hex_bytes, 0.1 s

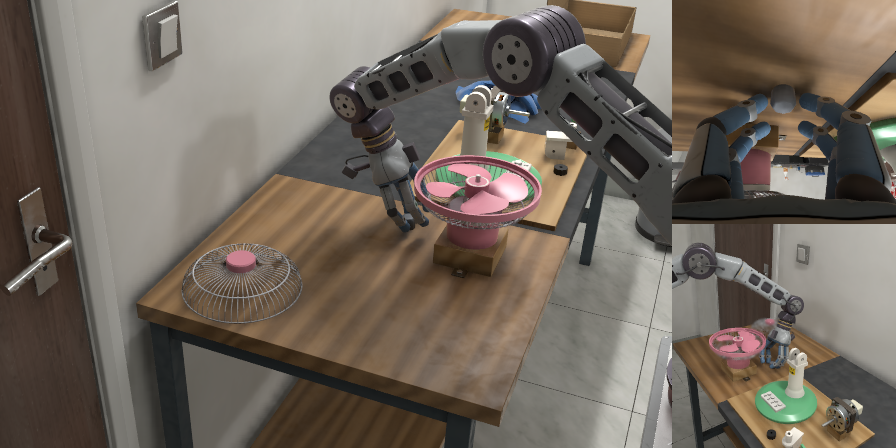R 152 803 1359, 43 90 -9, 21 0 98, 34, tips 19 -25 146, 18 25 146, -18 25 146, -18 -25 146. Camera 830, 0 52 86, 100 -1 0

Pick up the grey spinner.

800800800800800800D4780082A8008007D18008007D780080082A800
